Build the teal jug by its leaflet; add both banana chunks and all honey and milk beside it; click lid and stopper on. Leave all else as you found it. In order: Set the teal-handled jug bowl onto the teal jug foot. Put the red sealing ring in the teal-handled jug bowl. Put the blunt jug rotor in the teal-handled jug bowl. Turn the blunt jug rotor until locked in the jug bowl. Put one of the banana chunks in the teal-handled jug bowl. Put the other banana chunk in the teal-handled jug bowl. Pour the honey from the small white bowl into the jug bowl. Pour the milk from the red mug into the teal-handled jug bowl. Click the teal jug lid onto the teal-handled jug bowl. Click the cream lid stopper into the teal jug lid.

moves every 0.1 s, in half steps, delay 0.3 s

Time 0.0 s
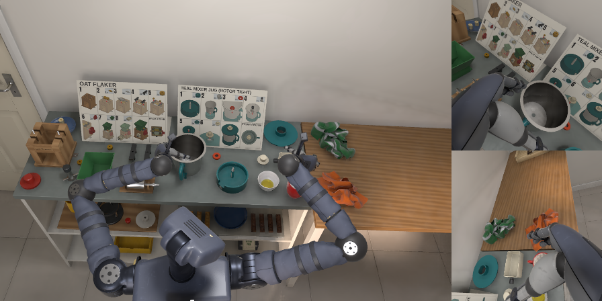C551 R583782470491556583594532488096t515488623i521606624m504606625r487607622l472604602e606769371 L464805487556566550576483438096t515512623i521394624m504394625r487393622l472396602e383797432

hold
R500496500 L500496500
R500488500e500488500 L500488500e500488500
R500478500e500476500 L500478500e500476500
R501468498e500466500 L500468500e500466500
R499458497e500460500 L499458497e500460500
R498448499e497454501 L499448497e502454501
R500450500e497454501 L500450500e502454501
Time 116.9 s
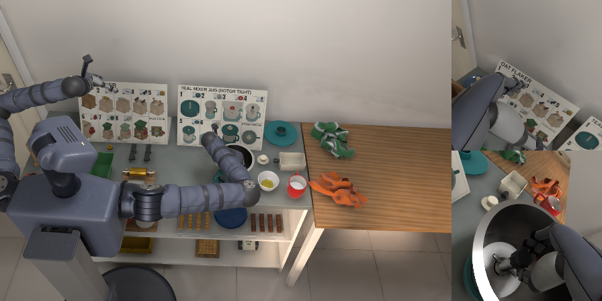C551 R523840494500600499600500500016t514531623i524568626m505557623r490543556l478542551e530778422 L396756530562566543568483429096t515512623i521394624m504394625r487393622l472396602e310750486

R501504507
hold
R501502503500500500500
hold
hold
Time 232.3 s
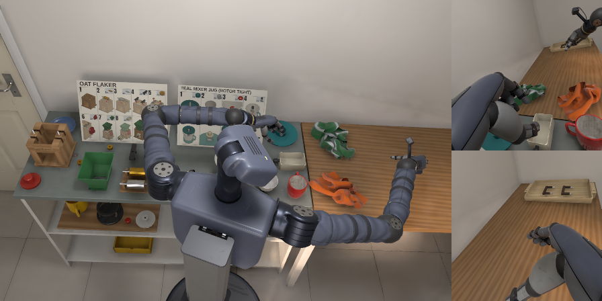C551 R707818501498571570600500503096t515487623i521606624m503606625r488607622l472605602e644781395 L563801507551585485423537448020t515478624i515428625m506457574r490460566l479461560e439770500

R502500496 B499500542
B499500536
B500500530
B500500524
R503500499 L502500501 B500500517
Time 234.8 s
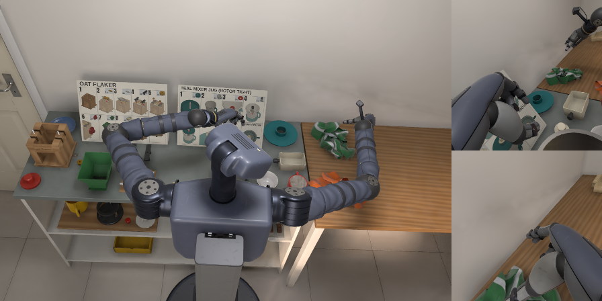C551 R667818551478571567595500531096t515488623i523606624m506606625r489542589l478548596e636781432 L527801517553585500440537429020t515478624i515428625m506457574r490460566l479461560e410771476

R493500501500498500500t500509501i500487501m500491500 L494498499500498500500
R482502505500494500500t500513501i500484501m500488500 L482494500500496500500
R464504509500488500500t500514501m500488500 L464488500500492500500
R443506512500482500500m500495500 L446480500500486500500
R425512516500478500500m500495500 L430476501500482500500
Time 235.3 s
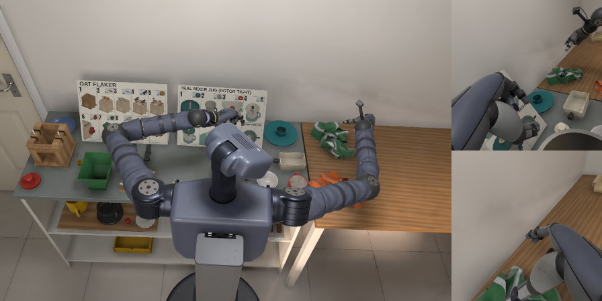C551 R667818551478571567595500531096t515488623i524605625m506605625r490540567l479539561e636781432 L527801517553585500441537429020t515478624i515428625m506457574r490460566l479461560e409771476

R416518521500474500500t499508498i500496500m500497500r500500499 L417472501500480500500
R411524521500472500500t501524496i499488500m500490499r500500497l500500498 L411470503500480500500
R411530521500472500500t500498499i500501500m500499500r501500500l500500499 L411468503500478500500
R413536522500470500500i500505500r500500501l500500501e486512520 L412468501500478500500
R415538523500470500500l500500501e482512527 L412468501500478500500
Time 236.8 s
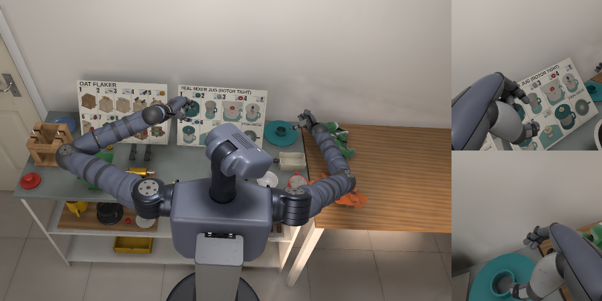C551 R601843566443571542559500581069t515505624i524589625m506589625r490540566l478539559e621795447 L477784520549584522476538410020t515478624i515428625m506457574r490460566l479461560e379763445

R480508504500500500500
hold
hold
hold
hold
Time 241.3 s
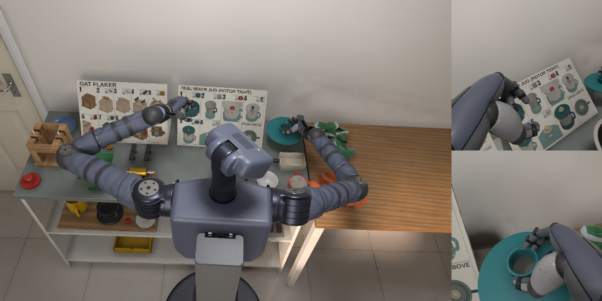C551 R588835550437571531544500590048t514517624i523580625m506579625r490542556l478541551e632790435 L477784520549584522476537410020t515478624i515428625m506457574r490460566l479461560e379763446

R469446418499476502500
R464450420499478502500
R458454419499478502500
R453458419499478502500
R445464421500478500500
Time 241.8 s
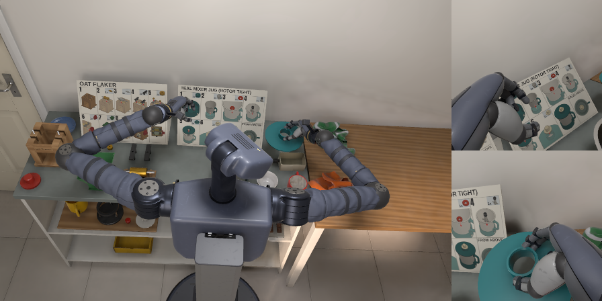C551 R581818525431571516523500597048t514517624i523580625m506580625r490542556l478541551e642777420 L477784520549584522476537410020t515478624i515428625m506457574r490460566l479461560e379763446

R441468426500478500500
R442476433499480502500
R445482444499482502500
R459488462499486502500
R473494478500492500500
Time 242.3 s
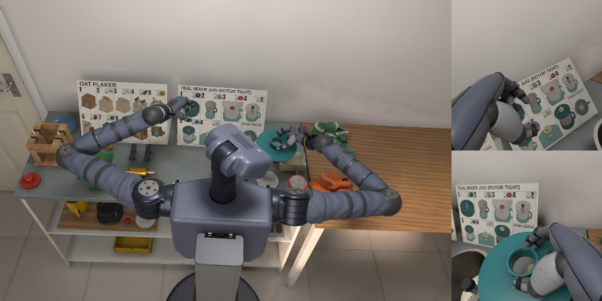C551 R568807503430571502503500600048t514517624i523580625m506580625r490542556l478541551e645769410 L477784519549584522476537410020t515478624i515428625m506457574r490460566l479461560e379763446

R487498489500496500500
hold
R500498500
hold
R498498499
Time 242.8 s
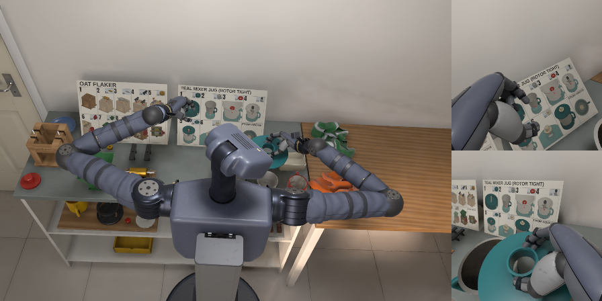C551 R558804493430571495493500600048t514517624i523580625m506580625r490542556l478541551e645768408 L477784520549585522476537410020t515478624i515428625m506457574r490460566l479461560e379763446

R487498494500498500500
R473500487500494500500
R453502481500490500500
R435506479501486498500
R424512487499482497500e484536559
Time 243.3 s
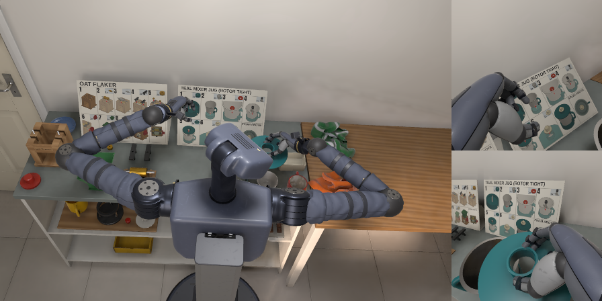C551 R557804492430571494492500600048t514517624i523580625m506580625r490542556l478541551e645769409 L477784520549585522476537410020t515478624i515428625m506457574r490460566l479461560e379763446

R422518499499482497500
R427522517501484498500
R432528529500484500500
R443530534498484499500
R454530533498488499500
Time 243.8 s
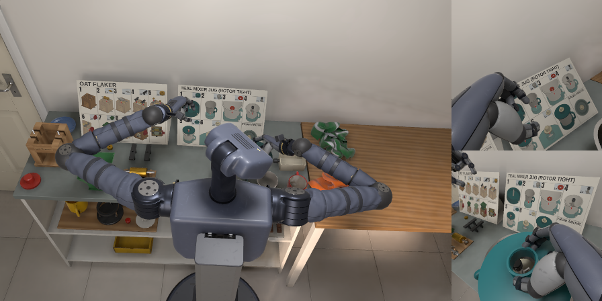C551 R539807488432572484478501598048t514517624i523580625m506580625r490542556l478541551e641777422 L477784519549585522476538411020t515478624i515428625m506457574r490460566l479461560e379763446

R473528522500494500500
R488524510
R497522501502498501500
R501520498 L501498498
R502520501
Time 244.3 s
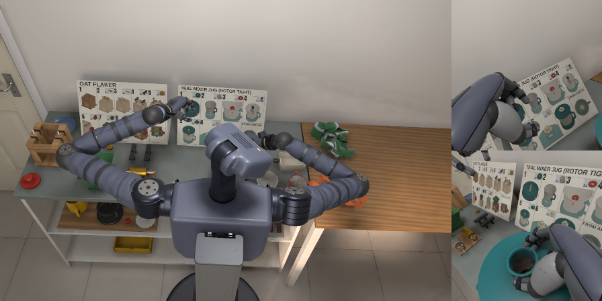C551 R525815496435572475466502594048t514517624i523580625m506580625r490542556l478541551e631788438 L477784520549585522476537410020t515478624i515428625m506457574r490460566l479461560e379763446

R500520500
R500518500
R499522497t506542485r500501499l500501500
R499528497
R498532499497502496500t503542485
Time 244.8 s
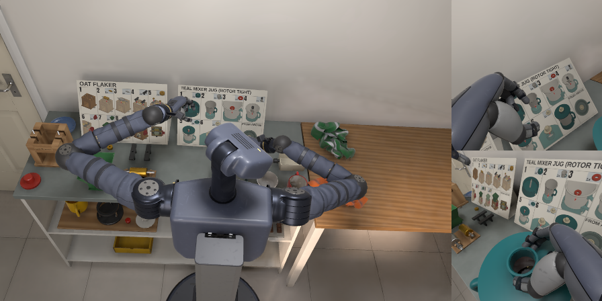C551 R525821497435572475465501594048t514517624i523580625m507579625r490542556l478541551e630791438 L477784520549585522476537410020t515478624i515428625m506457574r490460566l479461560e379763446

hold
hold
R496520498
R497512496
R496506498
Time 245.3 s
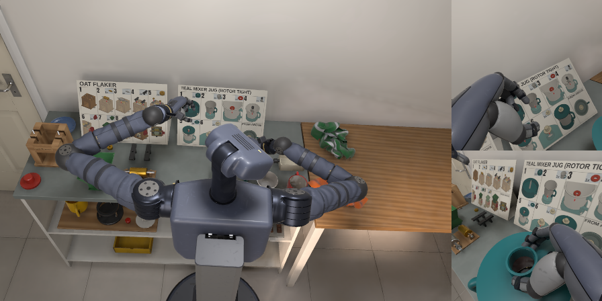C551 R525821497434572477466499594048t517516624i524579625m508579624r490543556l478542551e630791437 L477783519549584523476538411020t515478624i515428625m506457574r490460566l479461560e379763446

R496502498
R497500496
R498502499498500499500
R498502499
hold
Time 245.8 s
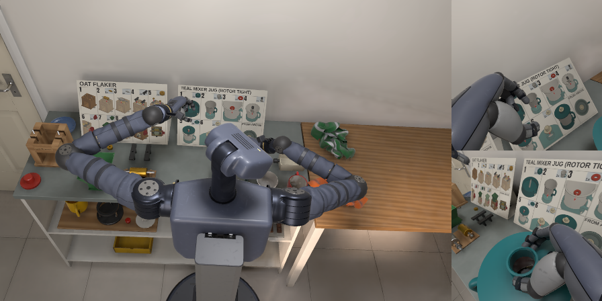C551 R525821497435572476466501594048t515516624i524579625m507579625r490543556l478542551e630791438 L477784519549585522476537410020t515478624i515428625m506457574r490460566l479461560e379763446

hold
R500500500500500500500t506542486
hold
hold
hold
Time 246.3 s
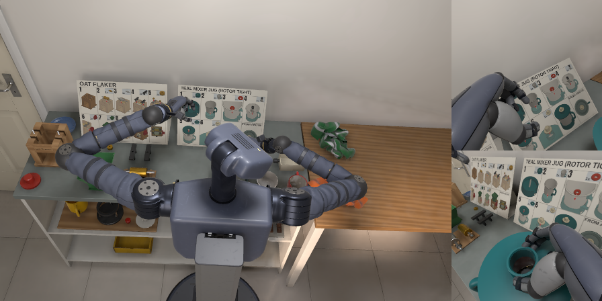C551 R525821497435572476466501594048t514516624i523579625m507579625r490543556l478542551e630791438 L477783519549585522476538410020t515478624i515428625m506457574r490460566l479461560e379763446

Rt505537489i499481497m499482495
Rt502516497i499492499m500492498
Rt500499500i500501500m500501500
Rt500498500i499502500m500502500
Rt500498500i500503500m500503500
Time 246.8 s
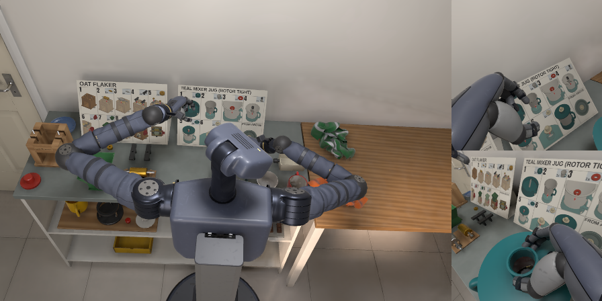C551 R525821497435572476466501594048t515516624i524579625m507579625r490543556l478542551e630791438 L477784520549585522476537410020t515478624i515428625m506457574r490460566l479461560e379763446

Rt500497500i500504500m500504500
Rt501488499i500509500m500510500r500499504l501498502
Rt501490500i500507500m500511500r500499503l500499503
Rt500495500i500502500m499510500r500498506l501498505
Rr500499504
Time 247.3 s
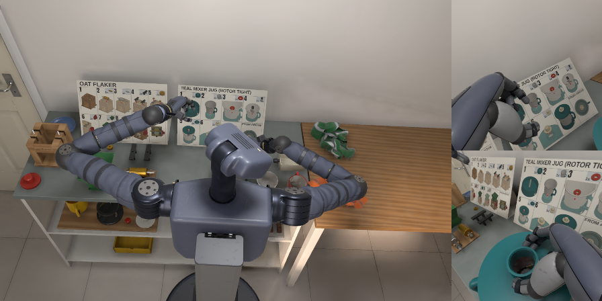C551 R525821497435572476466501594055t514513624i524583625m507583625r490543556l478542551e630791438 L477784520549585522476537410020t515478624i515428625m506457574r490460566l479461560e379763446

Rt500502500
R500494500r500500502l500500502
R500486500m499501501r500500502
R502468501m500497500r500500502l500500502
R504450502t500503500i500497500m500497500r500500503l501500502
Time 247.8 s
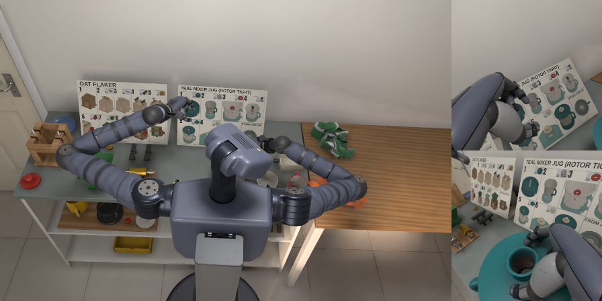C551 R525821497435572476466501594072t515504624i524589625m506595625r490541562l478539556e630791438 L477784519549584522476538410020t515478624i515428625m506457574r490460566l479461560e379763446

R514452512t500506500i500489500m501489500
R528468521t500506500i500494500m500488500
R547496537t500505500i500495500m500488500
R563522549499502497500t500504500i500497500m500495500
R572538554502506492500t500504500m500496500
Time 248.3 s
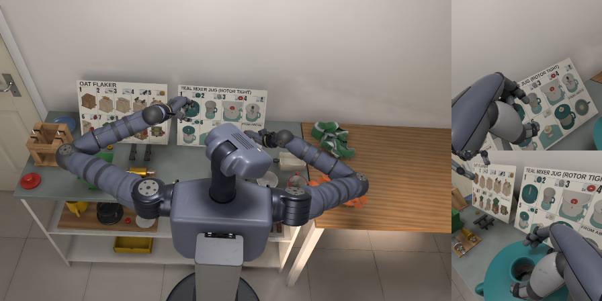C551 R527812498436572476466501594064t515508624i524584625m506591625r490541566l479539559e631787439 L477784519549584522476538410020t515478624i515428625m506457574r490460566l479461560e379763446

R573544554504510488500t500506500i500497500m500497500r500500499
R568552552504514482500t500501500i500499500m500499500r500499500
R559564547506516479500t500508499i500496499m500496499r500500499
R552576539506518479500t500499500i500501500m500501500r500499500
R544584533504518478500m500501500r500500501
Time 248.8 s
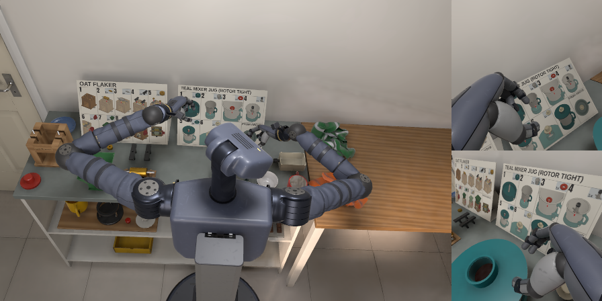C551 R544817511438576479470502595047t515515624i524578625m506578625r490541566l479539559e633786436 L477784520549585522476537410020t515478624i515428625m506457574r490460566l479461560e379763446

R535582529506518479500r500500501e491516504
R527578522505516480500e491516504
R520558514505512485500
R512538508503508490500
R505520503
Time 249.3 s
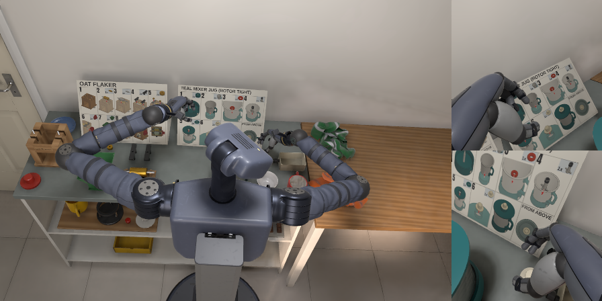C551 R558839522453588492486502599046t515516624i524578625m506578625r490540566l479539559e631790436 L477784520549585522476537410020t515478624i515428625m506457574r490460566l479461560e379763446

R502506501501502498500
hold
hold
R500510500
R503520499
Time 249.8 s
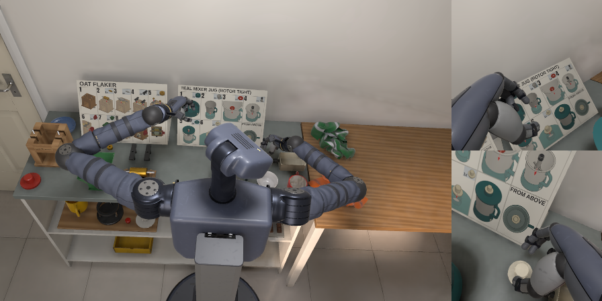C551 R562848525459591497493501600047t515516624i524578625m506578625r490540567l479539559e630793437 L477784520549585522476537410020t515478624i515428625m506457574r490460566l479461560e379763446

R503534499
R503542499
R503542499
R502534501
R502524501
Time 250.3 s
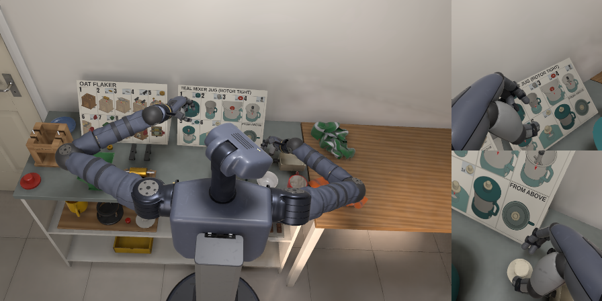C551 R562853525459591497493500600047t515516624i524578625m506578625r490540567l479539559e629794437 L477784520549585522476537410020t515478624i515428625m506457574r490460566l479461560e379763446

R500512500
hold
hold
hold
Rt500505500i500495500m500496500
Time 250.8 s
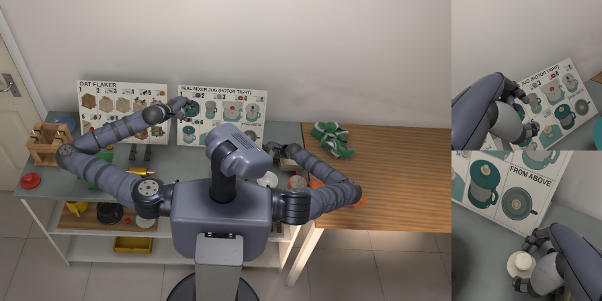C551 R562861525459591497493500600047t515516624i524578625m506578625r490540567l479539559e627798437 L477784520549585522476537410020t515478624i515428625m506457574r490460566l479461560e379763446

hold
Rt500505500i500495500m500496500
Rt500504500i500495500m500496500
Rt500503500i500495500m500496500
Rt500503500i500495500m500496500
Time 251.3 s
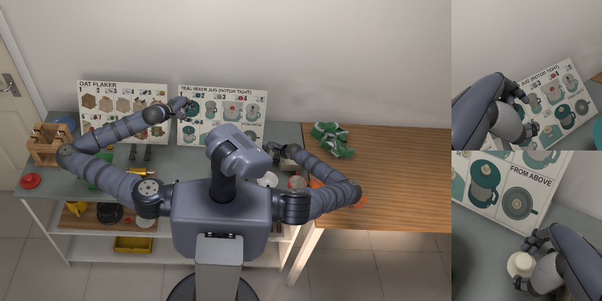C551 R562861525459591497493500600042t515518624i524575625m506576625r490540567l479539559e627798437 L477784520549585522476537410020t515478624i515428625m506457574r490460566l479461560e379763446

Rt500499500i500495500m500501500
Ri500495500m500502500
Ri500495500
Ri500495500
Rt500507499i500497499m500497499r500500499
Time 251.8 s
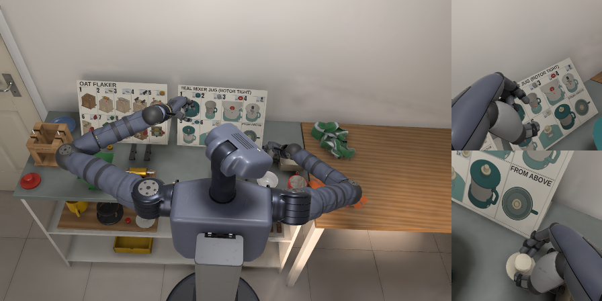C551 R562861525459591497493500600031t515523624i524567625m506570625r490540567l479539559e627798437 L477784520549585522476537410020t515478624i515428625m506457574r490460566l479461560e379763446

Rt502520495i499493497m500491497r500500497l500500498
Rt502526493i498490496m500489497
Rt503522494i498487496r500500497l501500497
R500500500t504521494i497482494m500493498r500500497
Rt504521494m500492498r500500497l501501498
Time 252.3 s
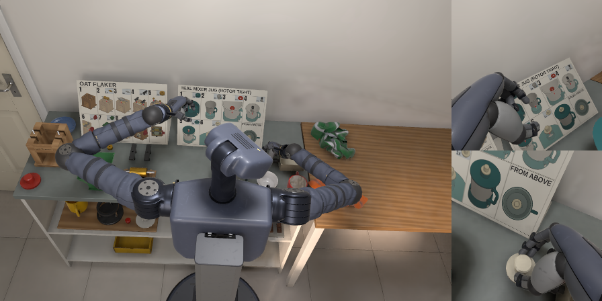C551 R562861525459591497493500600029t515522624i524563625m506571624r490540566l479539559e627798437 L477784520549585522476537410020t515478624i515428625m506457574r490460566l479461560e379763446

Rt504520494m499494498r500500497l500500498
Rt504521494i497484495r500500497l500500498
hold
R500496500r500501497l500501498
R500492500
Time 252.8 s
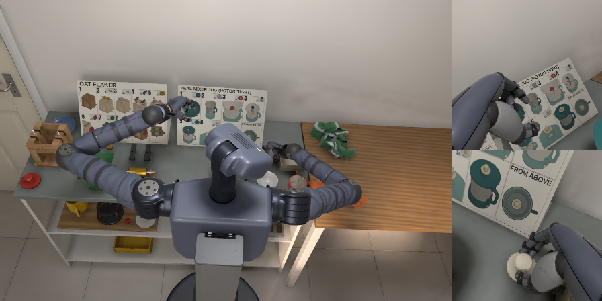C551 R562861525459591497493500600023t514526624i524564625m506564623r490540561l479540555e627798437 L477784520549585522476537410020t515478624i515428625m506457574r490460566l479461560e379763446

R500480500
R498464499r500501499l500501498
R496444496
R493426492
R486414488500498500500t504523493i497483494m500494498r499501499e517462502
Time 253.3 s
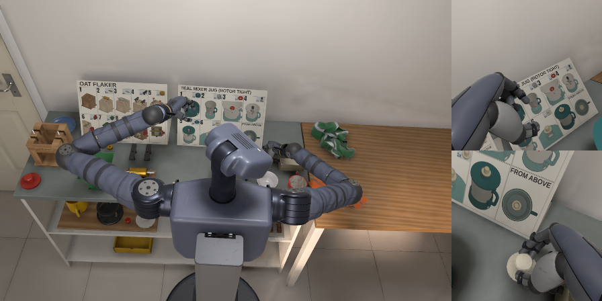C551 R562859525459591497493500600023t514526624i524564626m505564623r490541557l479541552e628797437 L477784520549585522476537410020t515478624i515428625m506457574r490460566l479461560e379763446

R480406486t504522493m500495498
R476404481500494500500t505525492i497482493m500494498r500502499
R470404479500490500500t505528490i498480492m500492497
R467406477500486500500t505531489i498478492m500491497r500501500
R462410472500480500500i497479492
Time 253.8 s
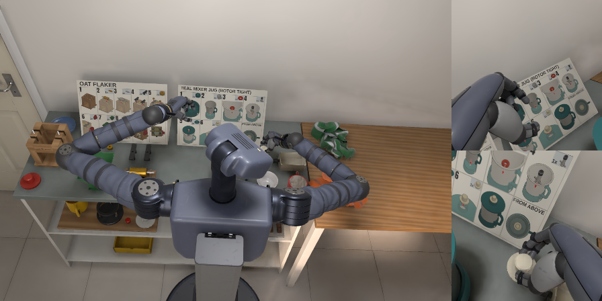C551 R560841523459591497492500600023t514526624i523564626m505564623r490542556l478542551e632789437 L477784520549585522476537410020t515478624i515428625m506457574r490460566l479461560e379763446

R454418466500478500500t505531488
R444428459497476501500m500491496
R436446453497476501500
R427468448500476500500
R426486447500478500500e480498530
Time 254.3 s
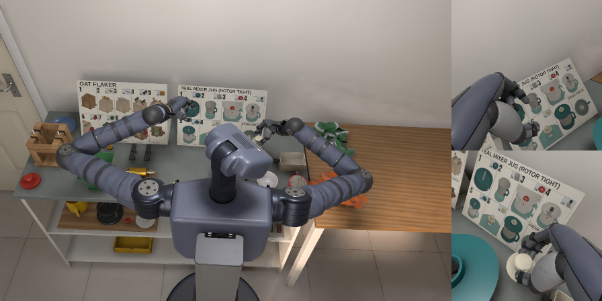C551 R549813515461592492478499597022t514526624i524564626m505563623r490543556l478542551e632782440 L477784520549585522476537410020t515478624i515428625m506457574r490460566l479461560e379763446

R432498448500480500500t505527491i497480493m500493497
R445504457499484502500t505524492i497481493m500494497
R462506472499490502500t504521494i497483494m500496498
R478504485500494500500i496483494
hold
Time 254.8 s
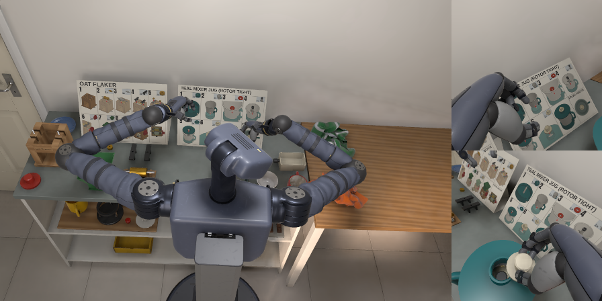C551 R530805500464592483457500590022t515527624i525564626m506564623r490543556l478542551e627780448 L477784520549585522476537410020t515478624i515428625m506457574r490460566l479461560e379763446

hold
hold
R500502500
R500508500
R499516502498500499500
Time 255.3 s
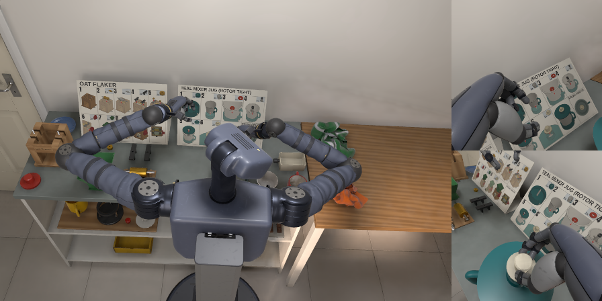C551 R525805496465592481452500588023t515526624i524564626m506564623r490543556l478542551e625782450 L477784520549585522476537410020t515478624i515428625m506457574r490460566l479461560e379763446

R498522504
R498522504
R499522502
R500522500501500498500
R500520500
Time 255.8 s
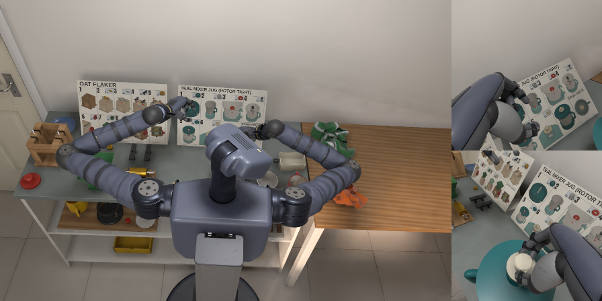C551 R525809496465591480453501588023t515526624i524564626m506564623r490543556l478542551e624783450 L477784520549585522476537410020t515478624i515428625m506457574r490460566l479461560e379763446

R500518500
R500520500
R500522500t504523493i497482494m500495499
R500528500t504526491i497480492m500494498
R500532500t503530489i497482494m500492498
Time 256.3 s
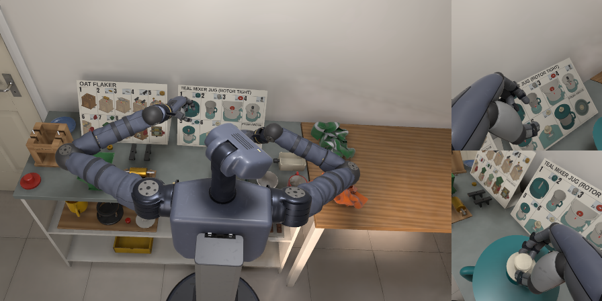C551 R524814497465592481452501588022t515526624i524564626m506564623r490543556l478542551e624786449 L477784520549585522476537410020t515478624i515428625m506457574r490460566l479461560e379763446

R500534500t503532487i496482493m500491497
R501532498t503532488m500492498
R501530498
R500520500
R500512500
